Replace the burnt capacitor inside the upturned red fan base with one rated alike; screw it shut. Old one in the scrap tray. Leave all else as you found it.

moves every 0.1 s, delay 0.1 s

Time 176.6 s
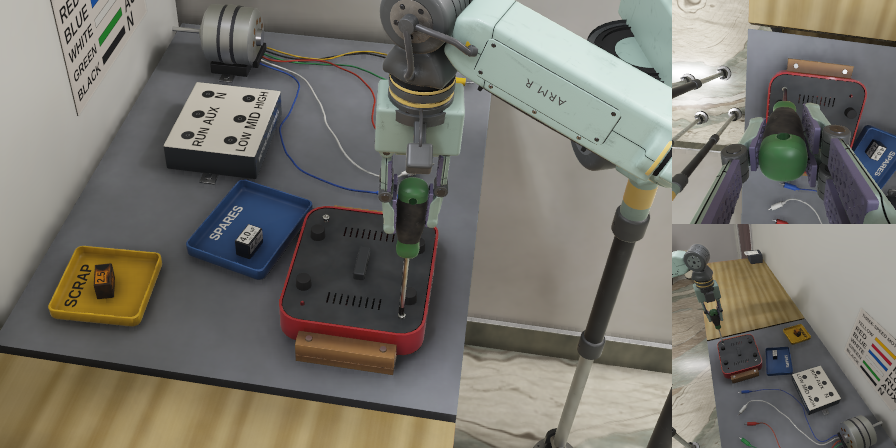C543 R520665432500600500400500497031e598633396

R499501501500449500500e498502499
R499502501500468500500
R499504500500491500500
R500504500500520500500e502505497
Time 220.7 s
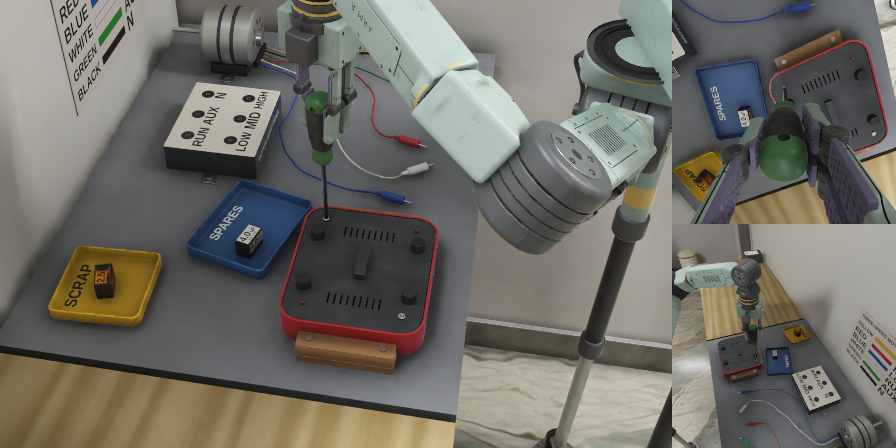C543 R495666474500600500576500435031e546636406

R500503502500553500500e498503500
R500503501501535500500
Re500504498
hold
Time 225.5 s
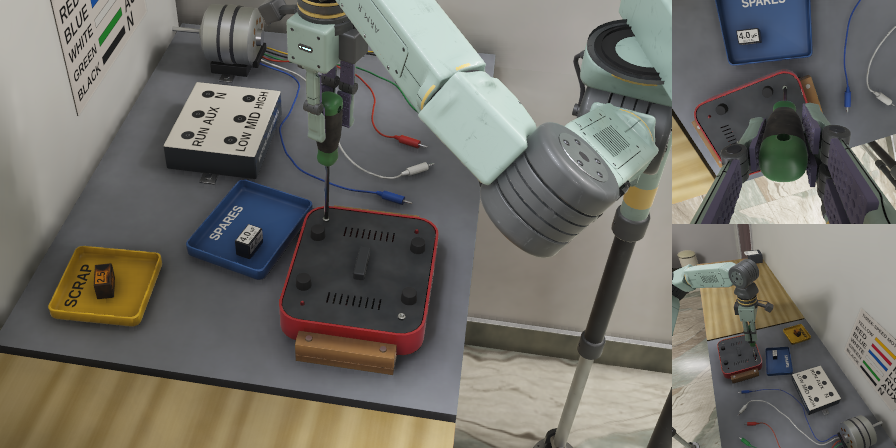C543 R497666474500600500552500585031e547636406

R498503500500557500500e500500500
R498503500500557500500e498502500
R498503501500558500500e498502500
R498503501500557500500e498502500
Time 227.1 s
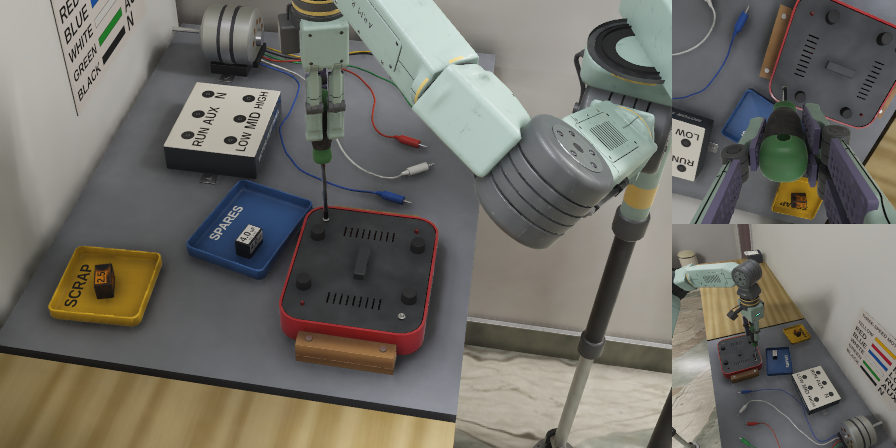C543 R495666475501600500516500401031e546635407

R500498499500474501500
R500498498500456501500
R500499498500447500500e513484502
R500500498500445500500e505495501
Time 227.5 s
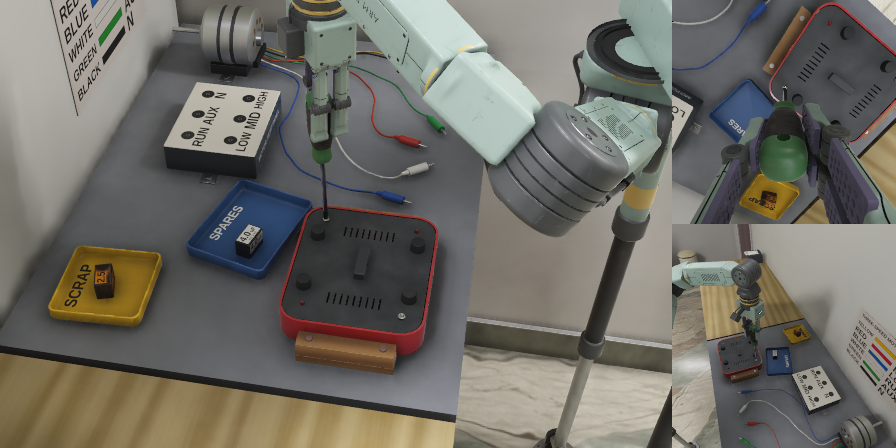C543 R495666475500600500549500413031e550630407

R500500498500445500500e505496500
R501500498500444500500e504497500
R502500499500444500500e502500499
R502500500500446500500e501500499
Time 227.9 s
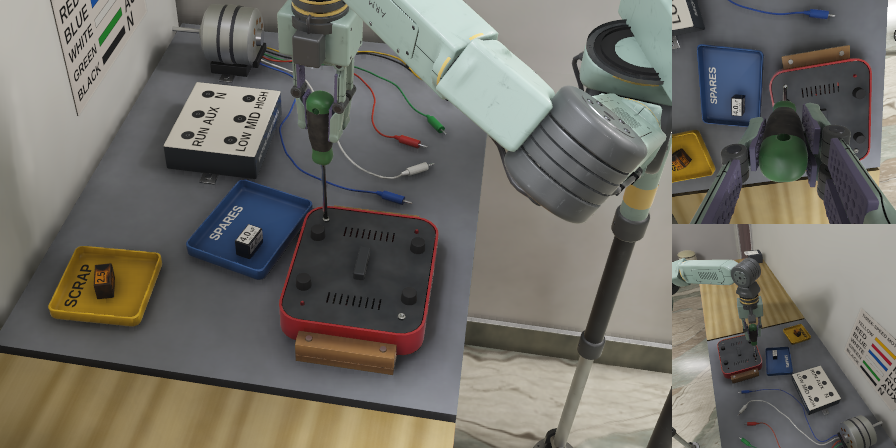C543 R496666474500600500597500476031e553627408

R501500499500445500500e502499499
R502500500500446500500e500502499
R502500500500445500500e499503499
R502500500500444500500e500500500
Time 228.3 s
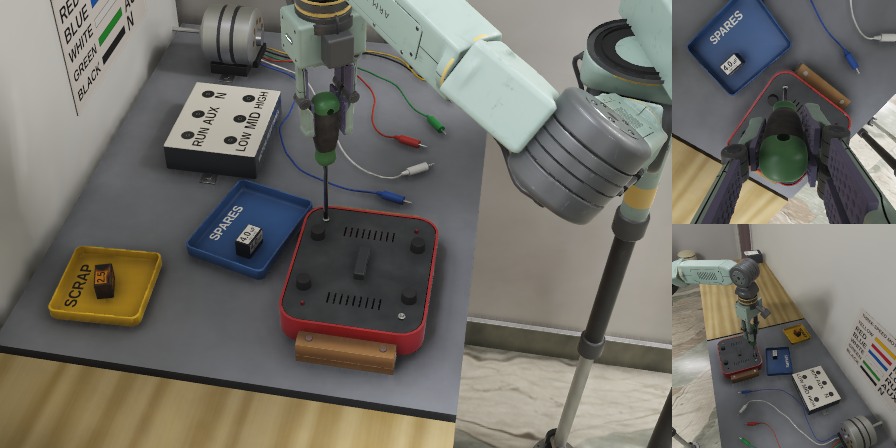C543 R496666474500600500585500552031e553628407

R501499501500445500500e501498500
R501500501500445500500e499501500
R501500502500445499500e498502500
R501500502500445499500e500499501
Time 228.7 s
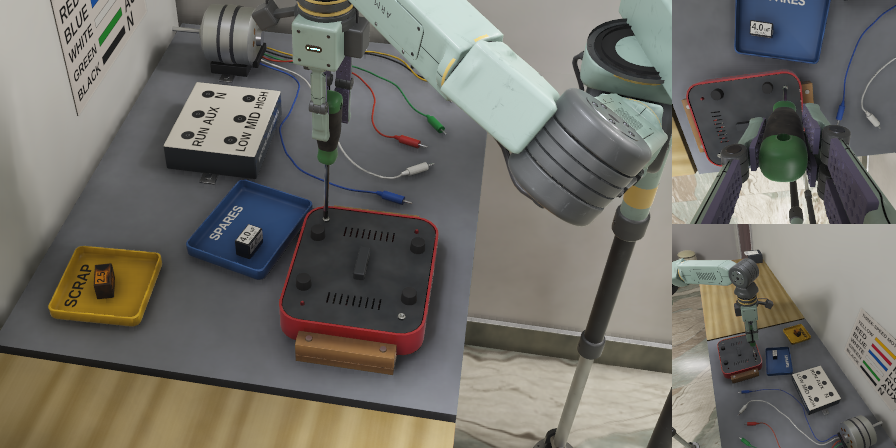C543 R497666474500600500521500598031e553628407

R501500502500445500500e501498501
R501500502500444500500e499501500
R500500502500444500500e497502500
R499500502500445500500e498500501
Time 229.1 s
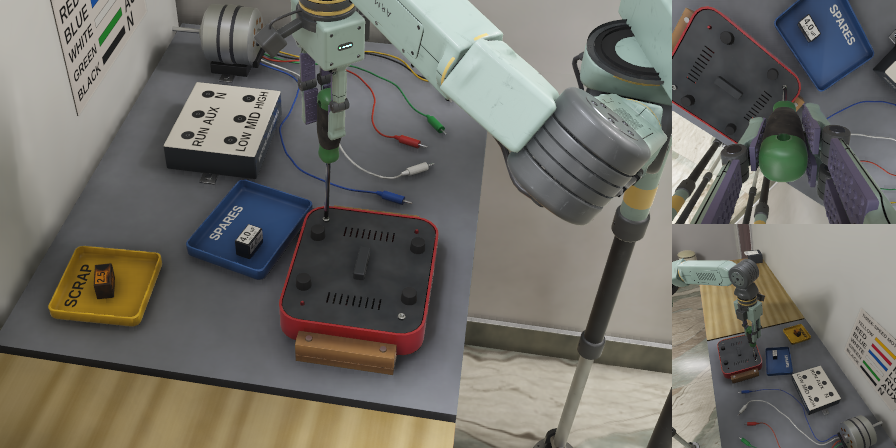C543 R497666475500600500453500588031e553628407

R499500501500445500500e500498501
R499500501500445500500e501497501
R499500501500444500500e504492503
R498500501500449500500
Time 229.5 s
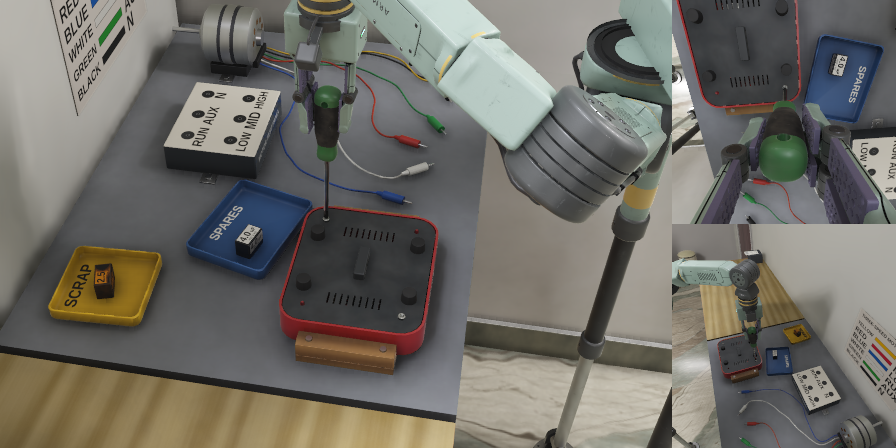C543 R497666475500600500401500517031e553627408

R499502500500468500500
R500504500500492500500
R500504500500521500500
R501503499500543500500e483528491
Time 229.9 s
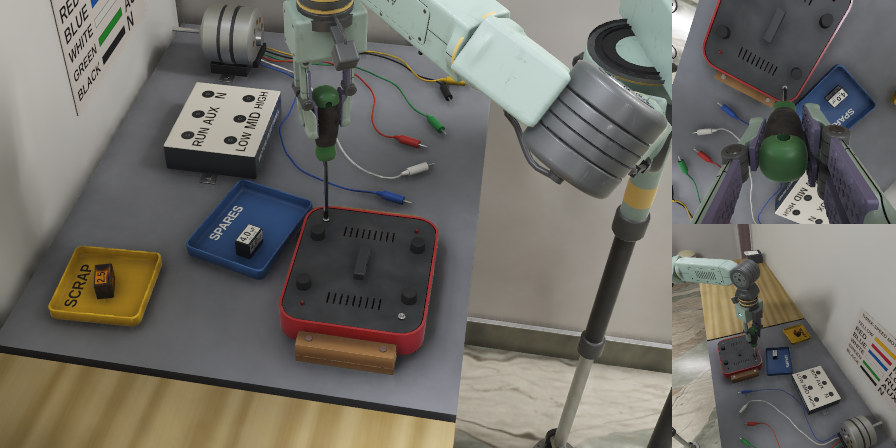C543 R497666476500600500405500470031e556622409

R501503499501555500500
R501503498501556500500e485527493
R501503498501557500500
R501503498501557500500e493516496
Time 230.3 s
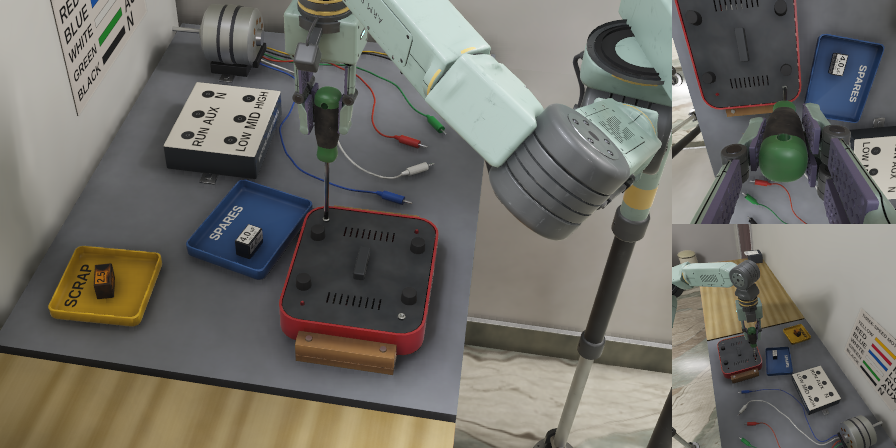C543 R497666475500600500404500528031e549632407

R500503498500556500500e499505498
R500503499500558500500e501501499
R499503499500558500500e500503499
R499503498500557500500e499504499
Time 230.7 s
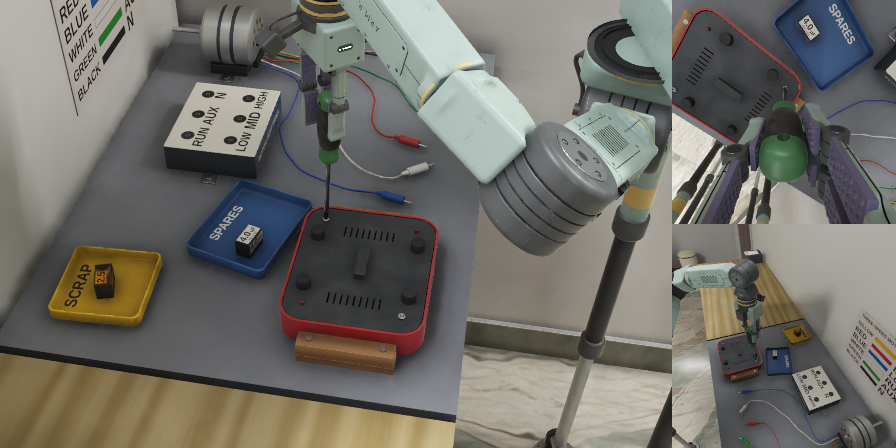C543 R497666474500600500464500593031e547636406

R499503498500558500500e499505498
R499503498500558500500e499503499
R498503499500556500500e501499500
R498503499500557500500e502497500
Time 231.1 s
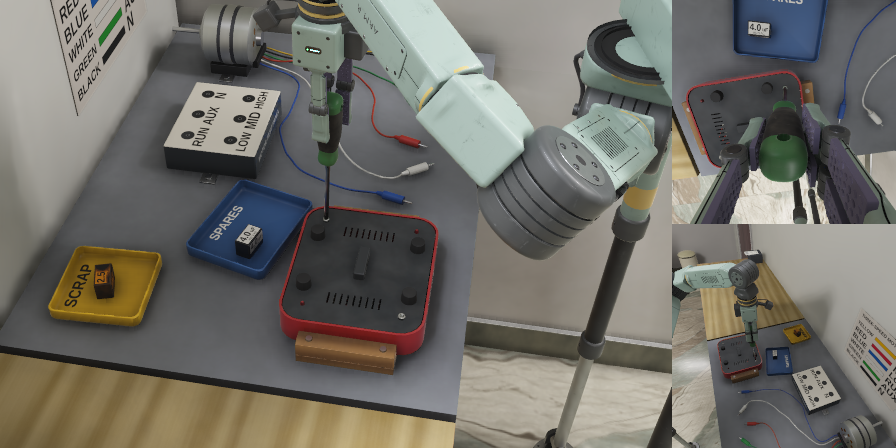C543 R497666474500600500543500590031e547637406

R498503500500558500500e498503500
R498503500500558500500e498503500
R498503500500558500500e499500501
R498503500500557500500e500500500
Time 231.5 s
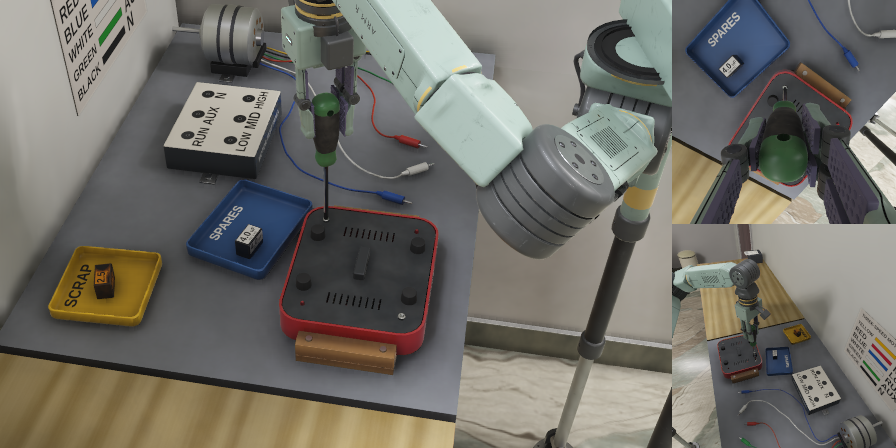C543 R496666474500600500595500531031e547636406

R498503501500557500500e498502500
R498503501500558500500e498502500
R499503502500557500500e498502500
R499503502500557501500e499502500
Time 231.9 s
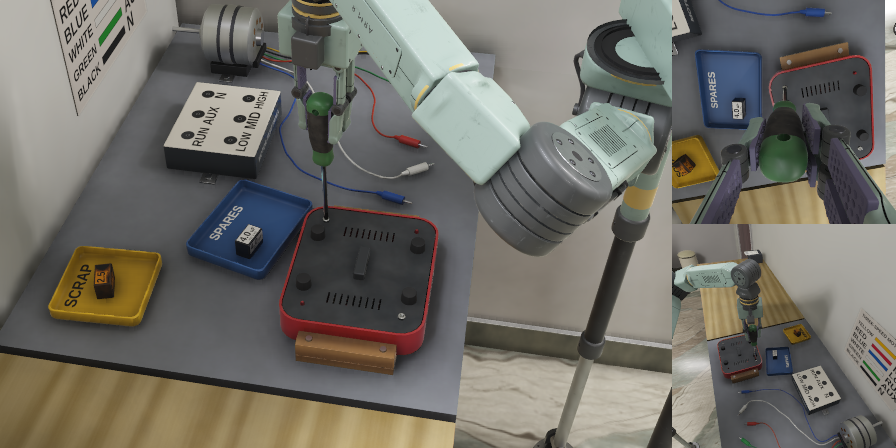C543 R495666474500600500588500452031e546636406

R500503502500557501500e499502500
R500503501501554500500e497505499
R500503501501535500500
hold
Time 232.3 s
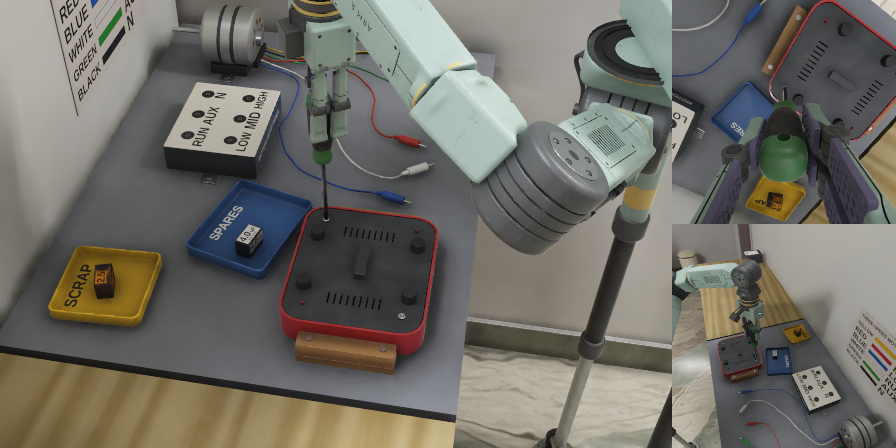C543 R496666475500600500536500407031e545637407

R499503500500503500500
hold
hold
R500501500500498500500
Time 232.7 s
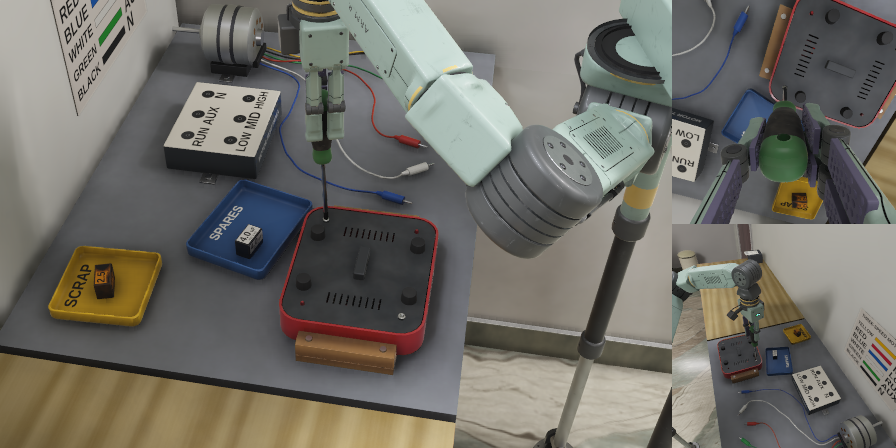C543 R495666475501600500515500401031e545637407

R500499500500491500500
R500498499500474500500
R500498498500456500500e518476502
R500499498500448500500
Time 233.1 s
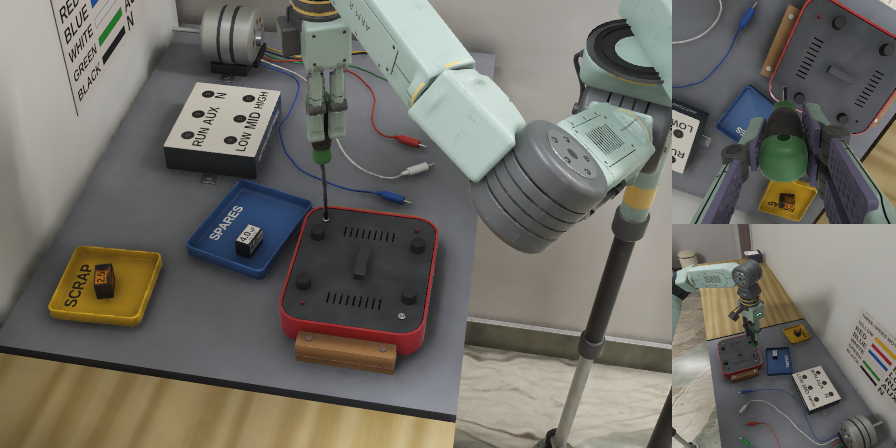C543 R495666475501600500533500406031e546635407

R500499499500446500500e513484502
R501500499500445500500e505496500
R501500498500444500500e503500499
R501500498500444500500e502500499
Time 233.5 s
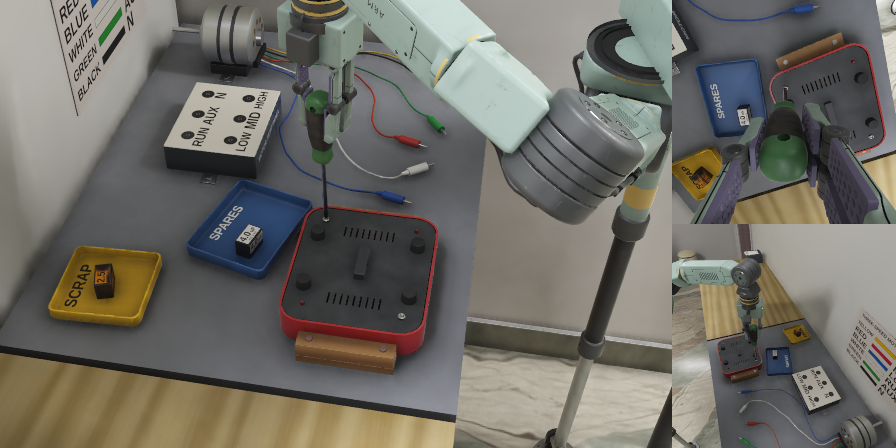C543 R495666474500600500590500455031e552628408

R501500499500444500500e500502499
R502500500500445500500e502498500
R502500500500446500500e503496501
R502500500500445500500e501499500
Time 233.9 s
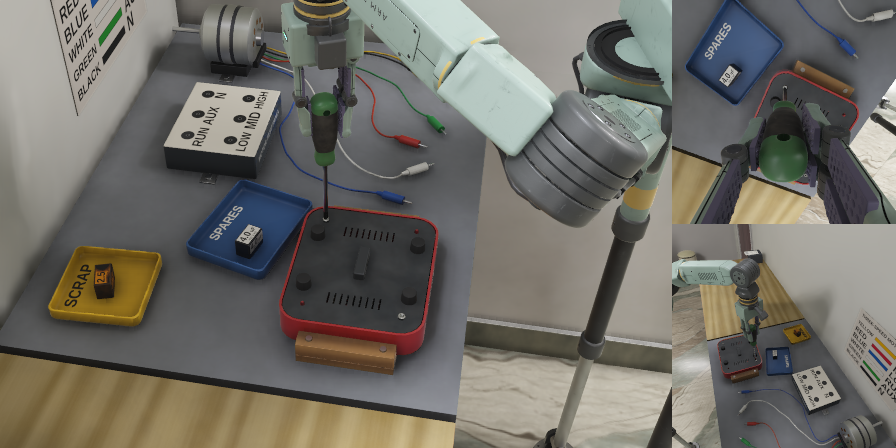C543 R496666474500600500597500525031e553628407

R502500500500444500500e499503499
R501500501500445499500e500500500
R501500501500445499500e501498501
R501500501500446500500e500500500
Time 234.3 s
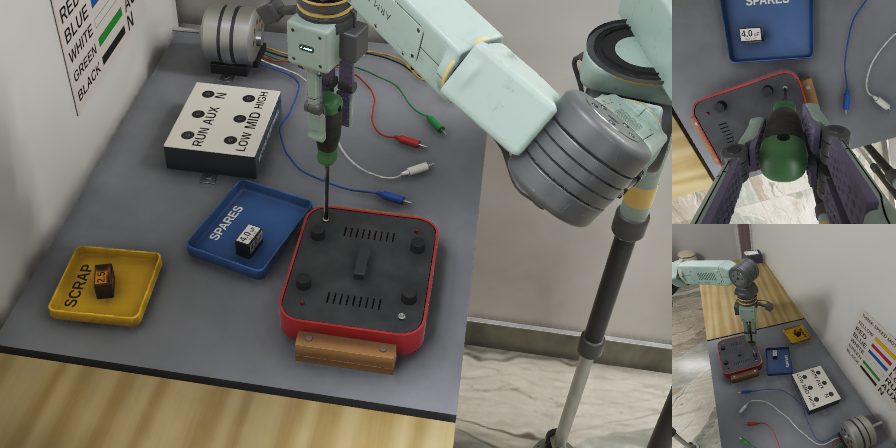C543 R497666474500600500540499592031e553627407

R501500501500445500500e499502499
R501500502500445500500e499500501
R501500502500445500500e500498501
R500500502500445500500e498500501
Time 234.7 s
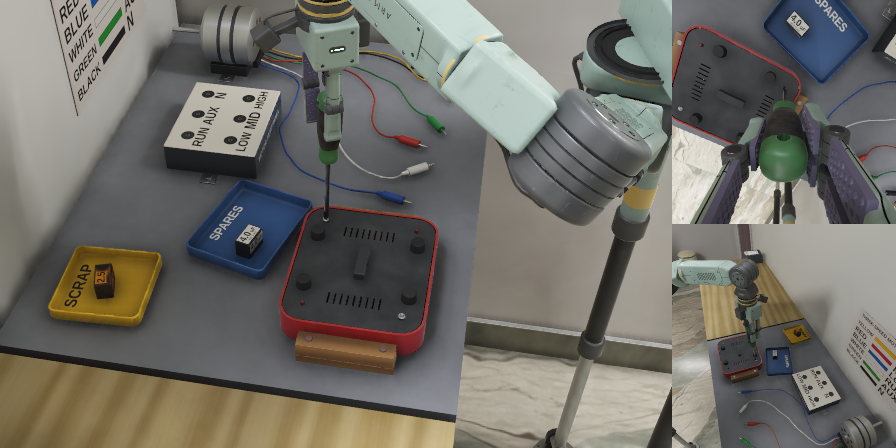C543 R497666474500600500461500592031e553627407

R499500502500445499500e497502500
R499500502500446499500e498500502
R499500502500445500500e500498501
R499500501500445500500e507489503
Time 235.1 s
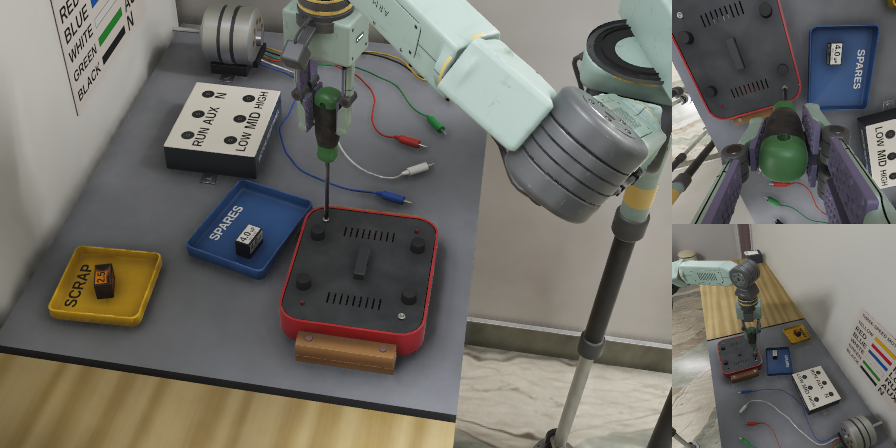C543 R497666475500600500407500536031e553627408

R499500500500447500500e505492502
R499502500500466500500e500500500
R499504501500490500500
R500503500500520500500
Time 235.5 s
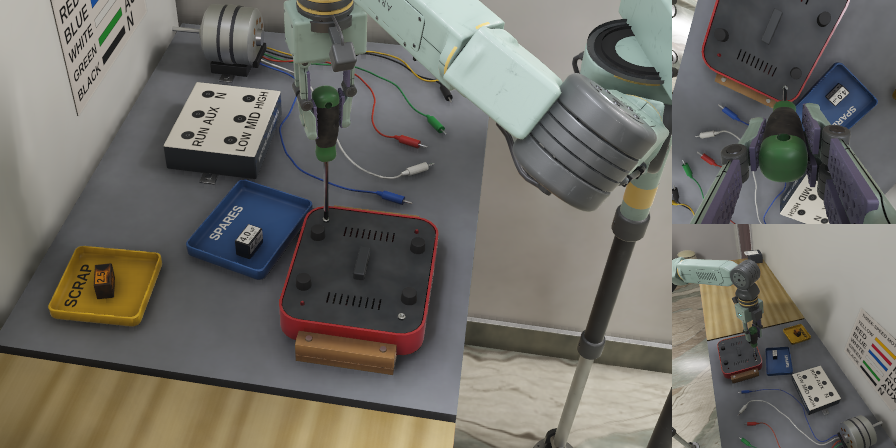C543 R497666475500600500405500470031e554625408

R501503500501542500500
R501503499501552500500e487524493
R501503499501554500500
R501503499501555500500e491519496
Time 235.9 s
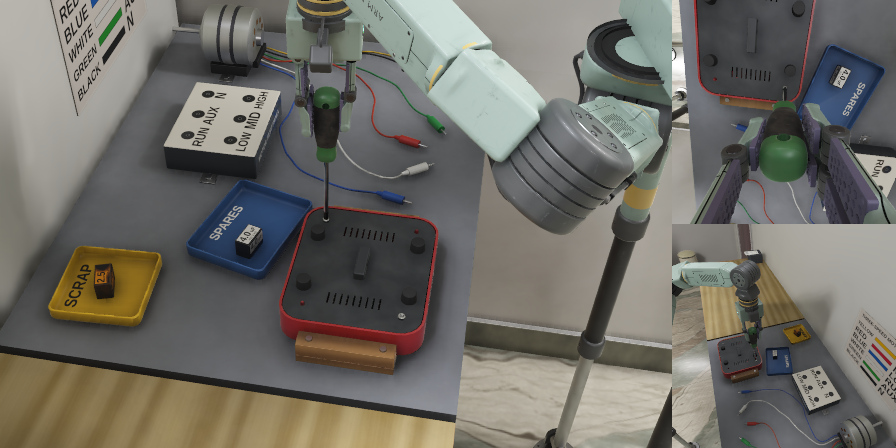C543 R497666475500600500401500515031e550631407

R501503498501555500500e494515497
R500503498501555500500e499507497
R500503498500555500500e502501498
R500503498500555500500e502500499
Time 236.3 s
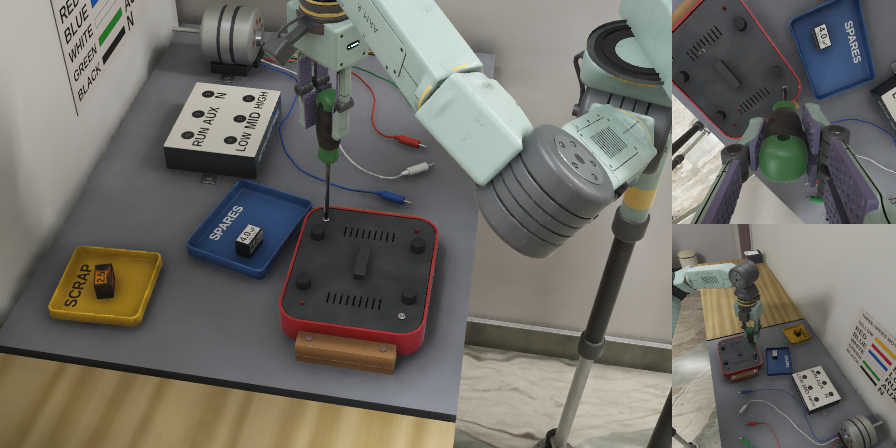C543 R497666475500600500440500580031e547636406

R499503498500555500500e501501499
R499503499500555500500e500501499
R499503499500554500500e500502499
R498503499500555500500e499502500
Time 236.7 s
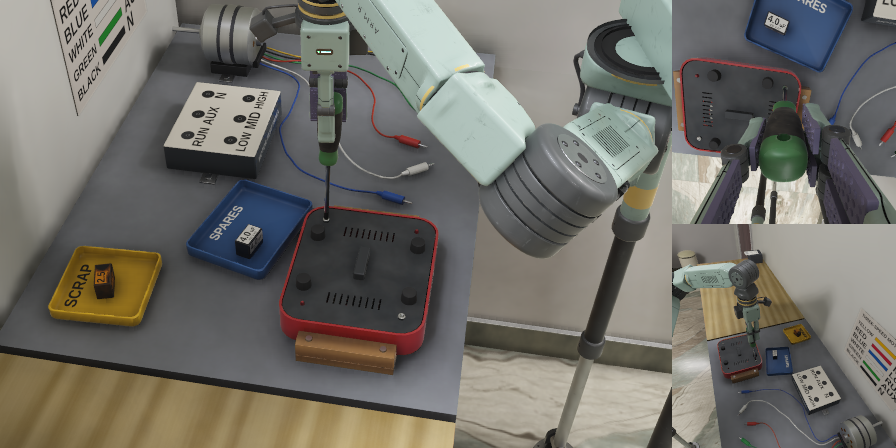C543 R497666474500600500505500600031e547636406

R498503499500555500500e499502500
R498503499500555500500e500501500
R498503500500554500500e500500500
R498503500500554500500e499501500
